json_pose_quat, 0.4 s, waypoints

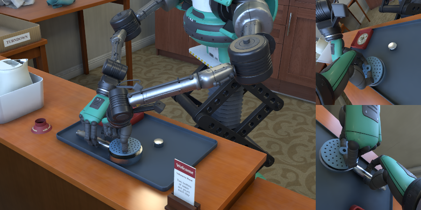R 527 194 26, 3 0 -100, 81 58 2, 19, tips 15 29 124, 21 64 125, 10 63 124, -11 42 56, -22 42 51. L 475 280 43, 2 0 -100, 18 98 0, 9, tips 18 -30 107, 18 -62 108, 6 -45 63, -10 -42 56, -22 -41 51. Base. Camera 726 1193 680, -32 -82 -47, -93 37 -1
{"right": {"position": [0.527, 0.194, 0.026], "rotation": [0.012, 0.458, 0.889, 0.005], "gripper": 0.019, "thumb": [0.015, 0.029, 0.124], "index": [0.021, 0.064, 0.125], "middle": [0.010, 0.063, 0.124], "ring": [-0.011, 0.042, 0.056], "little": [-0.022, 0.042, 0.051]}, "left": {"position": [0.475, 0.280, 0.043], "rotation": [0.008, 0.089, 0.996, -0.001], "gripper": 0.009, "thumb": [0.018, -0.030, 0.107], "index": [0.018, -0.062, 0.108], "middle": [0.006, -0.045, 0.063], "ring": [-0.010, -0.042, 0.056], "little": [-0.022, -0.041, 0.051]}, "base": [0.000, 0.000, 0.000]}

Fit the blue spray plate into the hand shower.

{"right": {"position": [0.527, 0.192, 0.012], "rotation": [0.010, 0.458, 0.889, 0.000], "gripper": 0.004, "thumb": [0.022, 0.075, 0.097], "index": [0.020, 0.039, 0.115], "middle": [0.004, 0.041, 0.113], "ring": [-0.011, 0.043, 0.056], "little": [-0.022, 0.042, 0.050]}, "left": {"position": [0.476, 0.281, 0.035], "rotation": [0.002, 0.089, 0.996, -0.002], "gripper": 0.000, "thumb": [0.019, -0.041, 0.102], "index": [0.020, -0.050, 0.102], "little": [-0.021, -0.041, 0.051]}}
